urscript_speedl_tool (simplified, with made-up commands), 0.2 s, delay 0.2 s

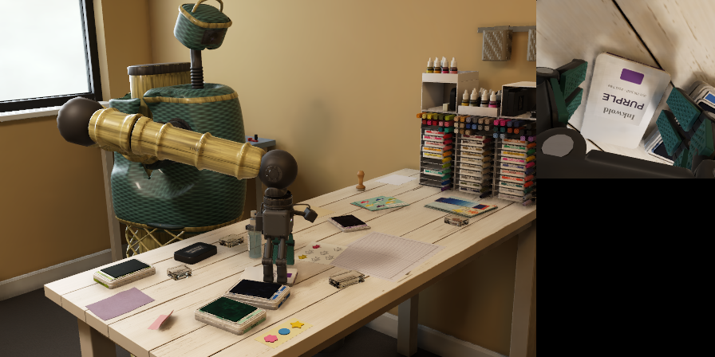R 9 518 1241, -1 100 1, -19 0 -98, 91. Base. Camera 542, -1 24 97, 100 3 0

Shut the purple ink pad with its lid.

speedl(in_tool([-0.001, -0.002, 0.008, 0.00, 0.00, 0.00]), a=5)
rq_move(47)
set_base([0.000, 0.000, 0.00])
